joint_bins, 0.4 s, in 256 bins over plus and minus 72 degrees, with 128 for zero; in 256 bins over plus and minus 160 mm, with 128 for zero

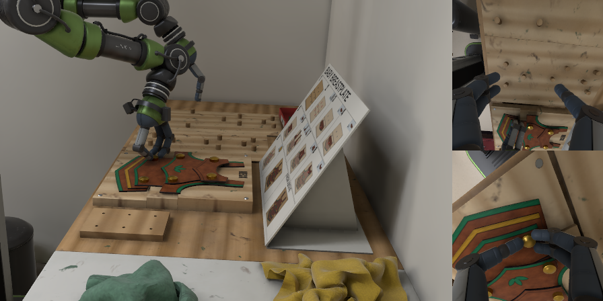R joints -34 5 70 -18 -110 -27, 368 -66 2, 1 0 -100, 50 87 0, 12, tips 0 -14 129, 12 14 130, -12 16 131. L joints -10 -16 108 -4 -52 -173, 419 167 103, -1 -1 -100, 100 -8 -1, 89, tips 0 53 145, 12 -52 147, -12 -53 147. Torso joints 832. Base. Camera 465 -1261 453, 6 94 -33, 100 -5 4

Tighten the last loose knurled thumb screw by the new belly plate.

142 127 130 176 131 201 0 128 128 128 128 128 128 128 128 128 128 128 128 128 128 128 180 128 128 128 128 128 128 128 128 128 128 128 128 128
